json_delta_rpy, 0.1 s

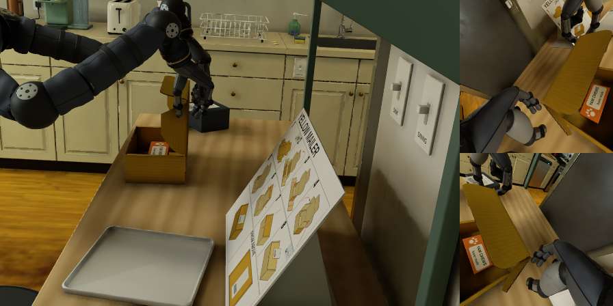R 656 -129 1060, -14 -1 -99, 82 56 -12, 29, tips 15 25 125, 24 69 125, 6 69 125, -10 40 66, -22 39 59. L 638 139 1060, -14 -1 -99, -89 44 12, 29, tips 15 -25 124, 24 -68 125, 6 -69 125, -10 -40 66, -21 -39 60. Base. Camera 752 -1356 1425, 1 94 -35, 100 1 5

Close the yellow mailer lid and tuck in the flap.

{"right": {"position": {"x": 0.0, "y": -0.7, "z": 0.4}}}
